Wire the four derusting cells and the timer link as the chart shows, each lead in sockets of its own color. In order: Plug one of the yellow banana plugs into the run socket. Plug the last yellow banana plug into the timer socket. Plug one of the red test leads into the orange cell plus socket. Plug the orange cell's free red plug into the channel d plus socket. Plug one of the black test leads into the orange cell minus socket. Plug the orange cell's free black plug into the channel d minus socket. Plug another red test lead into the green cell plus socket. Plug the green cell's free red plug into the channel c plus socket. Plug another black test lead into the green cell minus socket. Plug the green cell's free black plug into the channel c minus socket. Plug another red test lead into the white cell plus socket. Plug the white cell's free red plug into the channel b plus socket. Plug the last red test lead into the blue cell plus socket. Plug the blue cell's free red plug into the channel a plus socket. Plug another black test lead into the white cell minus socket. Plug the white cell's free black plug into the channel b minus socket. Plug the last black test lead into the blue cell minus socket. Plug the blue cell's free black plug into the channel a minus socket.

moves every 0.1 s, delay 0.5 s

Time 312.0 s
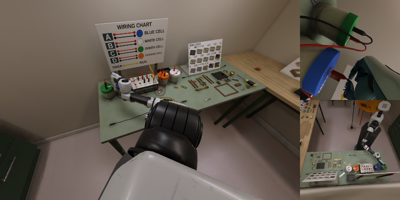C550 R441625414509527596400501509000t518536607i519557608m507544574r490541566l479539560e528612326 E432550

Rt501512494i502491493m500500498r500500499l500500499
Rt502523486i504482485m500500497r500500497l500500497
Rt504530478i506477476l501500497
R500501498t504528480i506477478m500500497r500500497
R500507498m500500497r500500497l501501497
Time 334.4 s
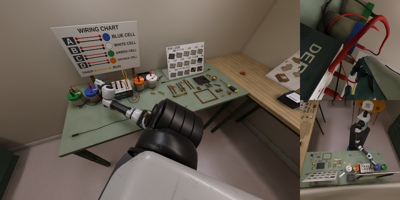C550 R411632405501528596400500500020t516523607i517571608m506543571r490541564l478540557e498622313 E432550

R504484462495500499500
R505481458492501499500
R506477461488501506500
R506473470485501515500
R507469483482501526500
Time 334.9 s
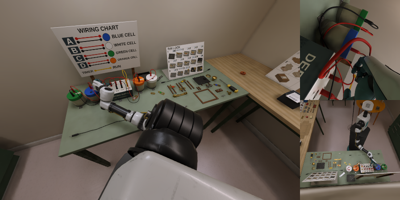C550 R411629397500529596400500500026t516518607i517575607m506543574r490541566l478539559e499624309 E432550

R507466495481501532500
R507462500480500534500
R506461501480499532500
R505462500481499528500
R504466499483499523500
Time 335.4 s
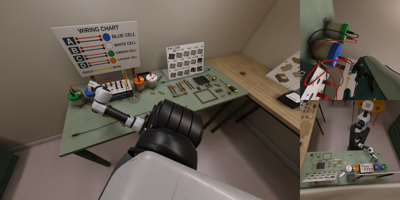C550 R413620380497545589401489502026t516518607i517575607m506543574r490541566l478539559e502628303 E432550

R504471499485499518500
R503476499488499514500
R502484499493499508500
hold
R499497498499500501500
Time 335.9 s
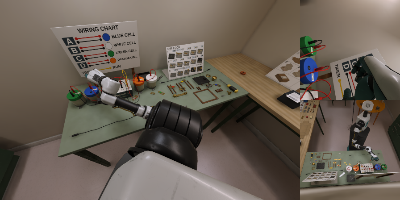C550 R415604380468563571418444513026t516518607i517575607m506543574r490541566l478539559e516621317 E432550

hold
hold
B498498498
B494494492
B489488483
